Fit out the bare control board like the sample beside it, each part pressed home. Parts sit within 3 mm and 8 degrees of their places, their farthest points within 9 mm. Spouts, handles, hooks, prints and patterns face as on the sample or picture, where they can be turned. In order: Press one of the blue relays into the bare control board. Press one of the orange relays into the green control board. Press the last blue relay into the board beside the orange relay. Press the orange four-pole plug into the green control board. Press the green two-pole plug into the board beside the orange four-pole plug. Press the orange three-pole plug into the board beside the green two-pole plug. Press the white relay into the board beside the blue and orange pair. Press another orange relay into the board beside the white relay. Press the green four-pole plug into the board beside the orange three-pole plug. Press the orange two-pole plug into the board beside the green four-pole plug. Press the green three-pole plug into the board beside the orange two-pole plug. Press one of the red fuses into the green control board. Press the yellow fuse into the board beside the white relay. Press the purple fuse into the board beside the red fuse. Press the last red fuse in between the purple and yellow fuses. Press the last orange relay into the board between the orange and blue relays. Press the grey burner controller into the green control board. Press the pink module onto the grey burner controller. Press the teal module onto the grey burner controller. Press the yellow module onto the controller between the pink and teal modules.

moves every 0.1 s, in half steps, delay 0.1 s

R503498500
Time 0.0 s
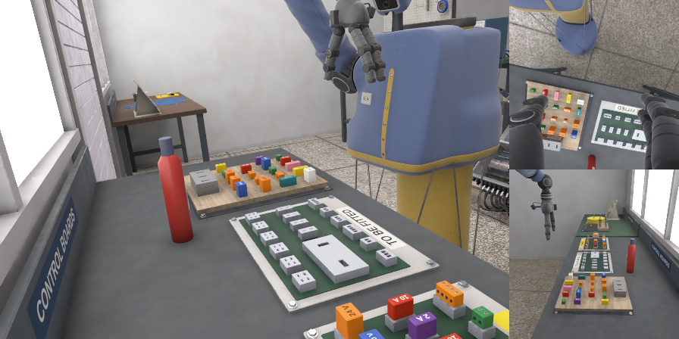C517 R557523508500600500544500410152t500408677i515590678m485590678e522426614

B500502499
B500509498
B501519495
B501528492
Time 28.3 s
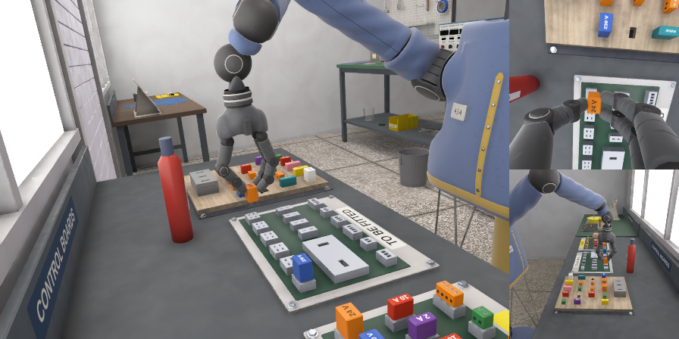C517 R488573458502600502595497530017t500480676i515519678m485519678e528452556

R501518496
R502508497
R504502498
hold
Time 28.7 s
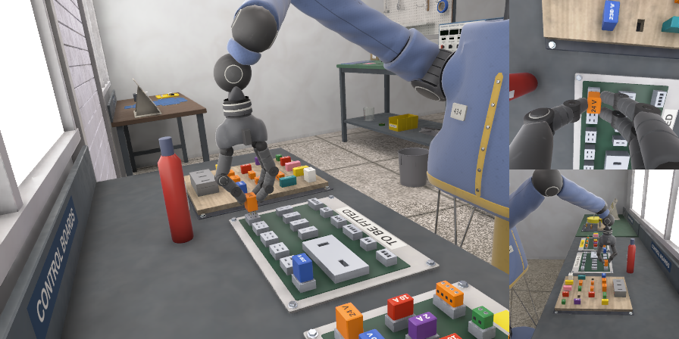C517 R487577457502600501595498530017t500480676i515519678m485519678e526455554

hold
R503500500498500499500
R503502500
R503504500
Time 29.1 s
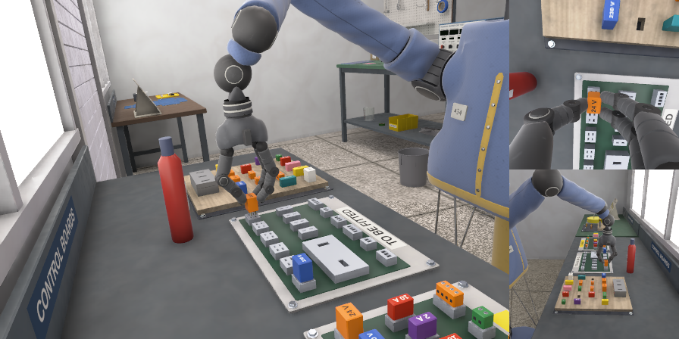C517 R487578457502600501595497531017t500480676i515519678m485519678e526455554

hold
R501502498
R501504498
R503508500
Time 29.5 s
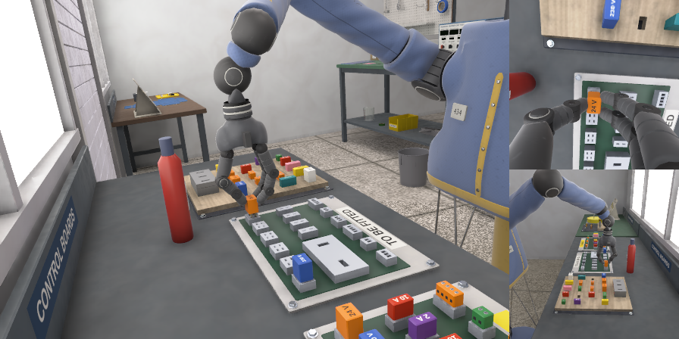C517 R487579457503600501595497531017t500480676i515519678m485519678e525456554

R503508500
hold
hold
hold
R503514500
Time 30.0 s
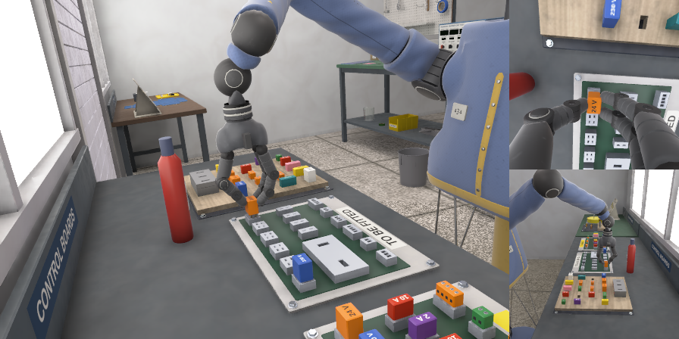C517 R487580457502600501595497530017t500480675i515519678m485519678e525456554

R503522500
R503526500
R503528500
R503528500
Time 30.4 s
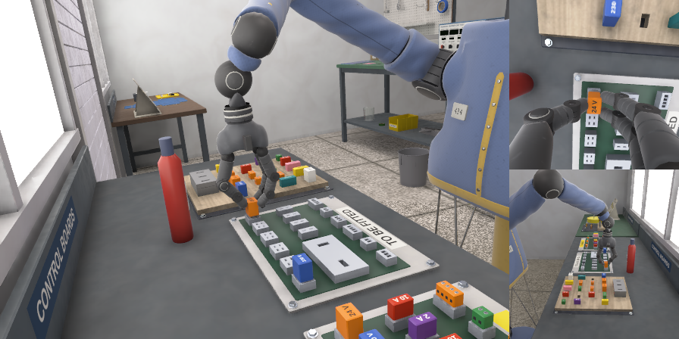C517 R487581457502600500595498530017t500480675i515520678m485519678e524457554

R501528498
R503516500
R503510500
R503504500
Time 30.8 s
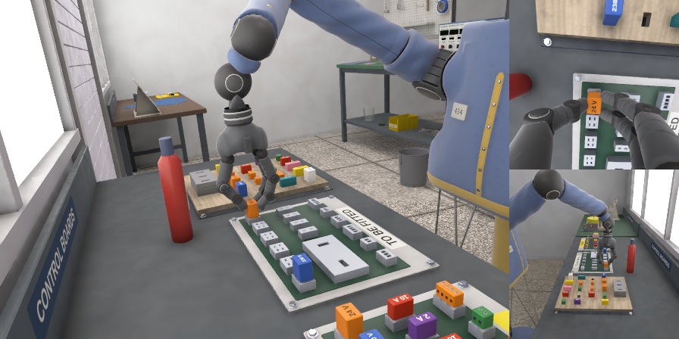C517 R487582457503600501595497530017t500480675i515519678m485519678e524458554

R503500500
R503498500
hold
hold
R503498500t500513495i500489496m500489496
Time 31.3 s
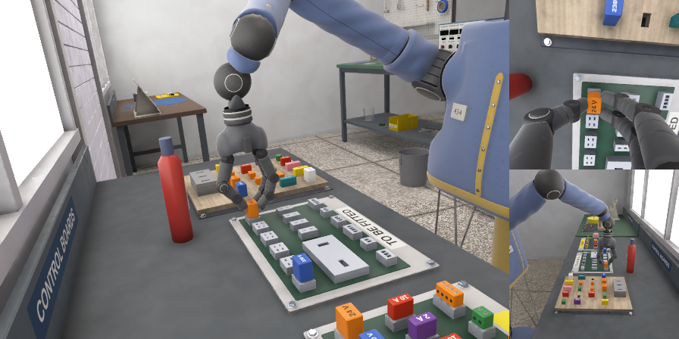C517 R487582457503600501595497531017t500480675i515519678m485519678e524458554

R503496500t500501500i500499500m500499500
Rt500499500i500501500m500501500
R503496500t500498500i500503500m500503500
Rt500498500
R503496500
R504488498t500499499
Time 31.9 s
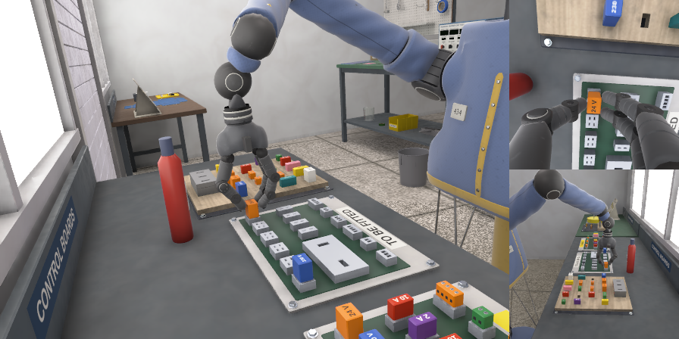C517 R487581457502600501595497531024t500476676i515523678m485522678e524457554

R503478500i500502500m500502500e508488496
R500464514t500499500
R496458534t500499501
R492466560t500499501
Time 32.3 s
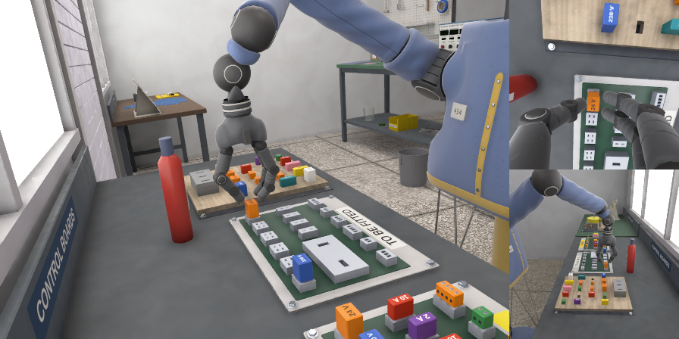C517 R487576459502600501595498530026t500475675i515524678m485524678e526454555

R486480580500500503500t500499501
R483492588
R484498589e507496573
R485500587t500499500e509496572
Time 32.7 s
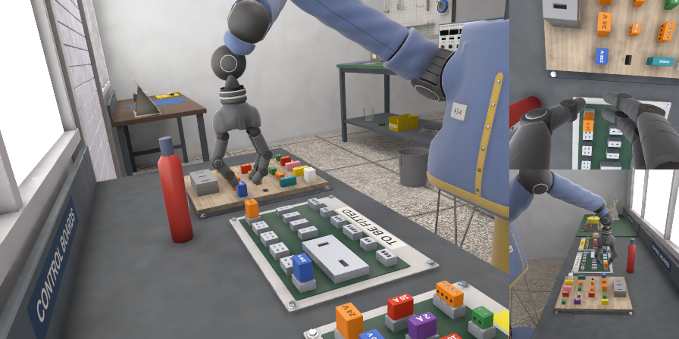C517 R484573476501600500595499531028t500474676i515525678m485524678e528452570

R485498585500500503500e509502572
R489506568e494522564
R494512547e482538551
R497514525e481532528
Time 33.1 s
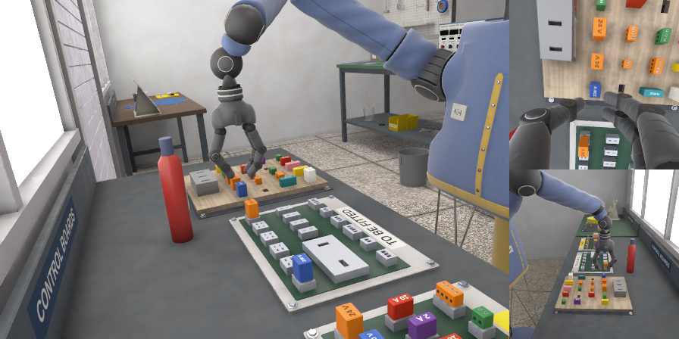C517 R481574492500600500595500531029t500473676i515525678m485524678e529452585

R500512507
hold
R504498498
hold
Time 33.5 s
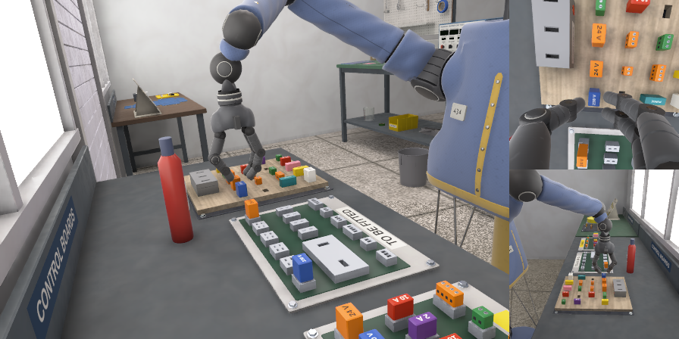C517 R480576495500600500595500531029t500473676i515525678m485524678e527456588

hold
R501508498499500502500
R501516498
R503522500
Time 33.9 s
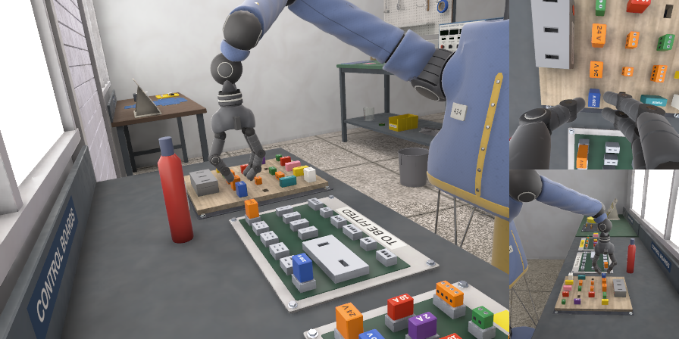C517 R480578495499600500595501531029t500473676i515525678m485524678e527456589

R503522500
R503516500
R503508500
R504502498
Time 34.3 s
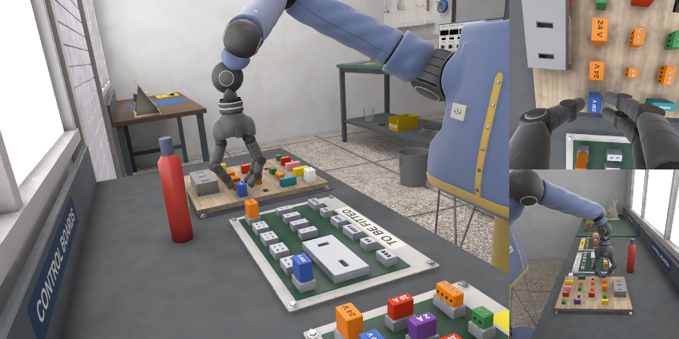C517 R480582495499600500595501531029t500473676i515525678m485524678e525459589

R504500498
hold
hold
Rt500505500i500495500m500495500
hold
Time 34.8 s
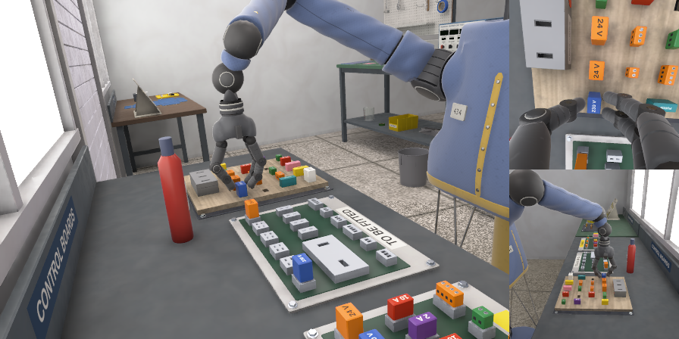C517 R480582495499600500595501531029t500473676i515524678m485524678e525460589

Rt500505500i500495500m500495500
Rt500501500i500495500m500495500
Rt500505499i500496499m500496499
Rt500516494i500489496m500489496
Rt500526488i500482492m500482492
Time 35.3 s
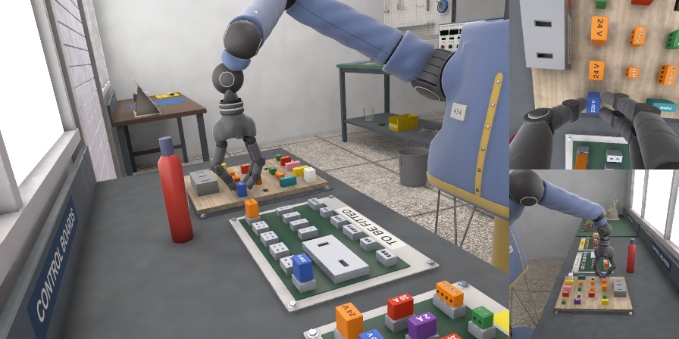C517 R480582495499600500595501531020t500477677i515520678m485519678e525460589

Rt500527487i500480491m500480491
R501494498t500527487i500478491m500479491
R501486498
R502476497
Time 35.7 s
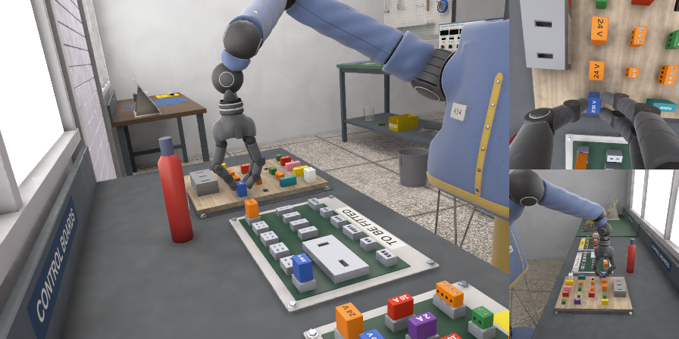C517 R480582495500600500595500531017t500480676i515519678m485519678e525460589

R504468498
R504462498
R503456500e513482502
R504452491e515478493
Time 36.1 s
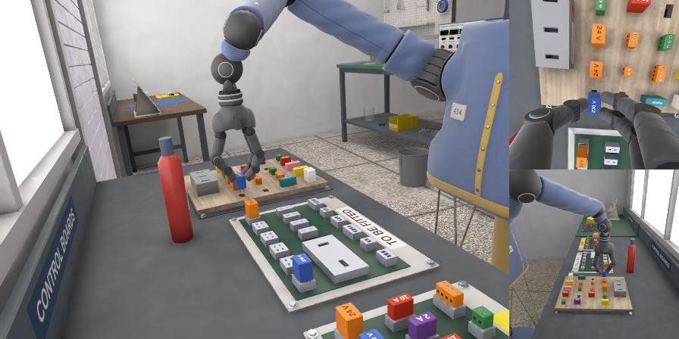C517 R480576495499600500595501531017t500480676i515519678m485519678e527457590

R507448476e512478479
R513456450e504482459
R518474425501500498500e496492436
R524488407e489498422
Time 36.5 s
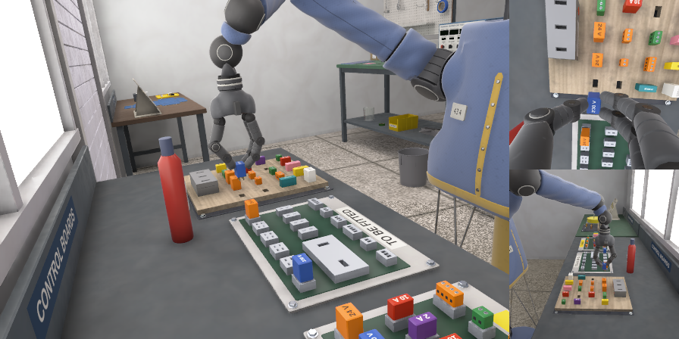C517 R482567488499600500595501531017t500480676i515519678m485519678e529452586

R525496401e488504419
R526496403500500500500e490506420
R526498406e493510419
R525496405498500499500e494510418
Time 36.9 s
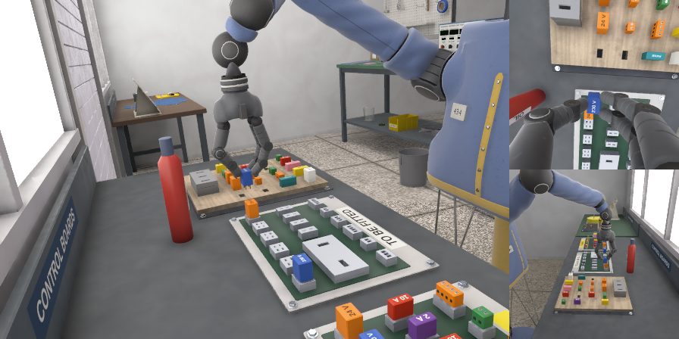C517 R486566468500600501595499531017t500480676i515519678m485519678e528451568

R525500405500500497500
R522510408
R519530423500500500500
R515542447
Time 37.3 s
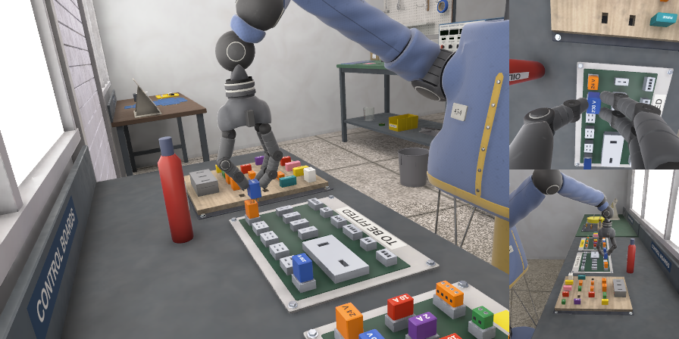C517 R490568449502600501595498530017t500480676i515519678m485519678e527453551

R509544477500500500500
R503534495
R503522500
R504508498
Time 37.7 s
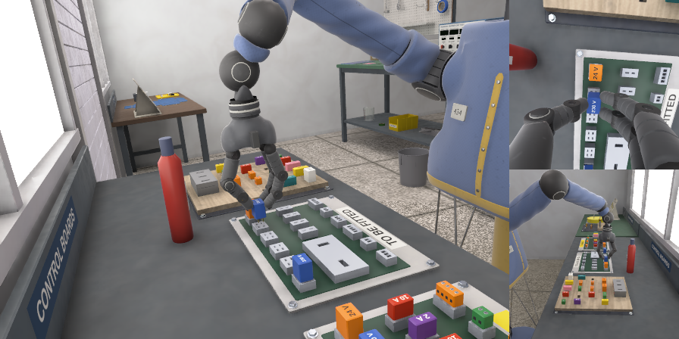C517 R491577444502600501595498530017t500480676i515519678m485519678e524459544

R504500498
hold
hold
R503500500499498502500
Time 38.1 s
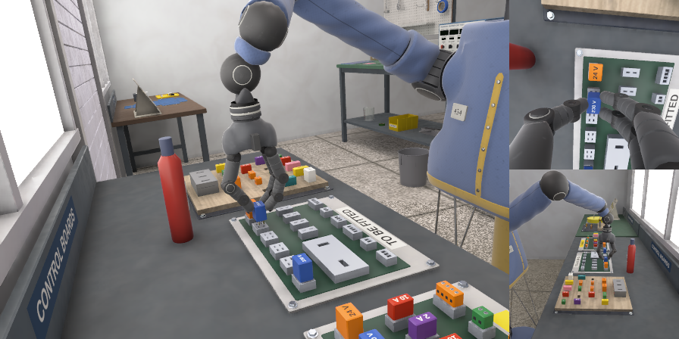C517 R492577444502600501595498530017t500480676i515519678m485519678e524460544

R503502500499496502500
R503502500
R501502498
R501502498
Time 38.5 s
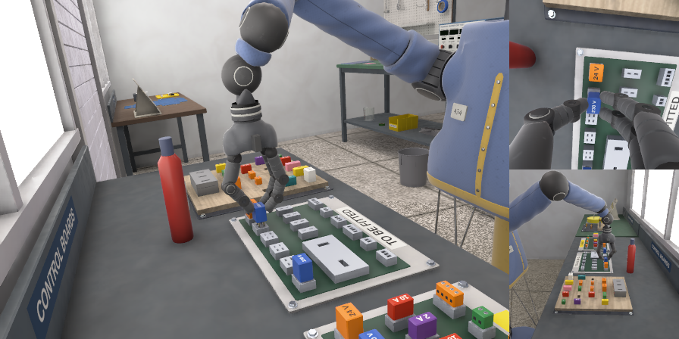C517 R492578444501600501595499532017t500480676i515519678m485519678e524460545

R503504500e498502496
R503506500
R503508500
R503508500
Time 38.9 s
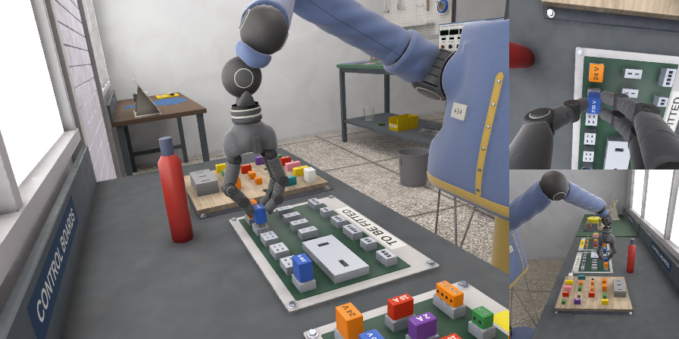C517 R492579444501600501595499532017t500480676i515519678m485519678e524460545

hold
hold
R501514498
R503524500
R503528500
